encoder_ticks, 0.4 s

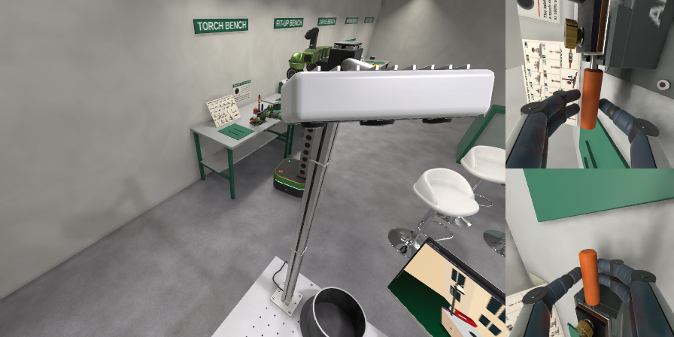R joints -26 -11 95 -71 -33 -101, 534 -108 840, 56 -4 -83, -82 12 -56, 17, tips 0 -17 145, 12 17 145, -12 17 145. L joints -6 -10 92 1 -52 -3, 573 163 837, 93 -13 -34, -34 5 -94, 25, tips 0 20 146, 12 -22 147, -12 -21 147. Torso joints 696. Base. Camera -658 2144 1866, 42 -69 -59, -85 -53 1
1756,1920,3125,1245,1675,897,17,0,-17,145,12,17,145,-12,17,145,1979,1938,3097,2061,1453,2019,25,0,20,146,12,-22,147,-12,-21,147,696,0,0,2048

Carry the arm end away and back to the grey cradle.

1756,1919,3127,1246,1674,897,2,0,13,129,12,-5,135,-12,-10,132,1979,1938,3097,2061,1453,2019,5,0,10,143,12,-14,145,-12,-14,145,696,0,0,2048
